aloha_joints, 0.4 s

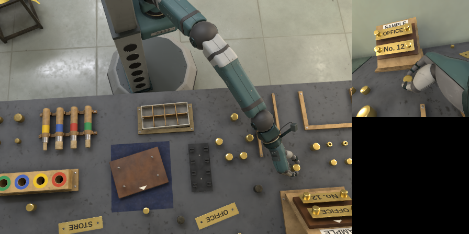R joints 74 66 40 14 65, 344 -834 42, 68 -39 -61, -50 -87 0, 12, tips 15 26 124, 15 64 125, 7 44 70. Torso joints 477. Base. Camera -124 -823 1207, 9 25 -96, 95 -31 1
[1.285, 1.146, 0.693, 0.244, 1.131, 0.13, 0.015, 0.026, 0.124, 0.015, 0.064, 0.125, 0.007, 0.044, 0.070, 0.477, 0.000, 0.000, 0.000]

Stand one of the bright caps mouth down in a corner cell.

[1.323, 0.870, 1.103, 0.109, 1.128, 0.00, 0.015, 0.034, 0.123, 0.016, 0.057, 0.123, 0.007, 0.044, 0.066, 0.477, 0.000, 0.000, 0.000]
